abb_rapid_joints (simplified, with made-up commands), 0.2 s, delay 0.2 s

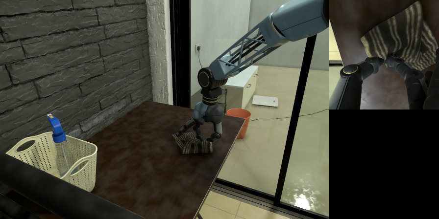R joints 6 74 -20 58 25 47 -27, 917 -239 752, 8 -3 -100, 100 -2 8, 0, tips 0 -12 177, 30 113 167, 0 11 179, -30 111 168. Torso joints 546. Camera 632 565 1299, 46 -78 -43, -87 -49 -5
MoveAbsJ [6.3,74.0,-19.6,58.1,25.1,46.7,-27.1], v10, fine, tool0;
g_MoveTo 0.0;
Set_thumb [0.0,-11.9,176.8];
Set_index [30.3,112.9,166.6];
Set_middle [0.0,11.0,179.3];
Set_ring [-30.3,110.6,168.1];
Set_torso [546.4];

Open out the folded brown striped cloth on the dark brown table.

MoveAbsJ [6.1,73.2,-19.6,58.8,25.0,47.1,-27.0], v40, fine, tool0;
Set_thumb [0.0,1.5,171.0];
Set_index [30.3,103.7,172.4];
Set_middle [0.0,-11.0,169.8];
Set_ring [-30.3,101.6,173.6];
